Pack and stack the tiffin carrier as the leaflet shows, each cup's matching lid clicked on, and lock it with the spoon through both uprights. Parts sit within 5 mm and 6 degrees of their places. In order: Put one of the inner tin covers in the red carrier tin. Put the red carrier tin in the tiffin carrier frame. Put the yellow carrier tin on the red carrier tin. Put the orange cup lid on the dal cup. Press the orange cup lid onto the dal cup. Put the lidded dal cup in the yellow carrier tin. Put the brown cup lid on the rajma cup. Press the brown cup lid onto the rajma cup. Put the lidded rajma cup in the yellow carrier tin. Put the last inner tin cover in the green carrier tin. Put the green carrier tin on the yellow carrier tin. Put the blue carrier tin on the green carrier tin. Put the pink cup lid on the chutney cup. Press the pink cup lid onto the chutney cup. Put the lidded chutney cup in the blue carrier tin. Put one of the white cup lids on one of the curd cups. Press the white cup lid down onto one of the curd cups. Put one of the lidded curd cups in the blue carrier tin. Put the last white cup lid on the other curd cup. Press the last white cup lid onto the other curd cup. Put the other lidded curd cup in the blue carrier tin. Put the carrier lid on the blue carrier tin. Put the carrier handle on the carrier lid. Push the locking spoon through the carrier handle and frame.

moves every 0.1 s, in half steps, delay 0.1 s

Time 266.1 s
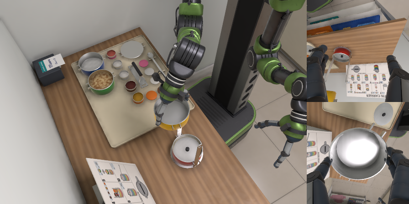C557 R511708376499600501562500579118t500433646i512568647m488568647e529696464 L591731355458591492519500402126t500575645i512426647m488426647e603726450

R582526454498462499500
R566528464498470499500
R542520479498482499500
hold
R504502500
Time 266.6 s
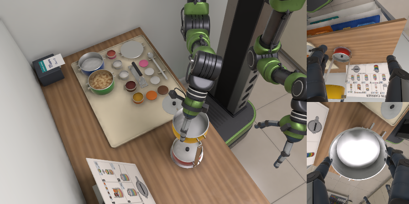C557 R524713368499600501544500590118t500433646i512568647m488568647e534694462 L591731355458591492519500402126t500575645i512426647m488426647e603726450

hold
R500498504498500499500
hold
Ri500487503
R501500503
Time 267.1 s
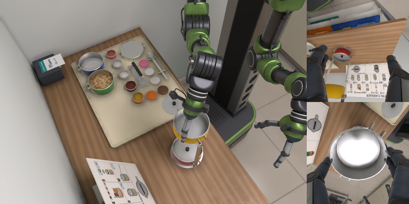C557 R524713368500600500544500590118t500433646i512568647m488568647e534694462 L591731355458591492519500402126t500575645i512426647m488426647e603726450

R499514502
R499530502
R498544504
R500552504
R500558504
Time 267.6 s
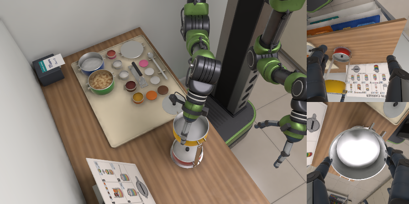C557 R524719368500600500544500590118t500432646i512568647m488568647e534696463 L591731355458591492519500402126t500575645i512426647m488426647e603726450

R501562503
R501568503
R501578503
R500586504
R500588504
